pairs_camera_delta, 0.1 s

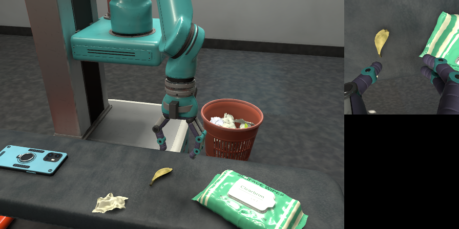R 14 72 653, -1 92 39, 94 14 -31, 55, tips 0 -35 122, 10 35 123, -10 34 123. Camera 876, 0 -86 -51

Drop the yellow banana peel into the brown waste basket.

position x=-22 y=-1 z=+15 rotation rx=+4.0 ry=+7.7 rz=+2.8 grip=+1 thumb thumb_x=+0 thumb_y=+0 thumb_z=+0 index index_x=+0 index_y=+0 index_z=+0 middle middle_x=+0 middle_y=+0 middle_z=+0
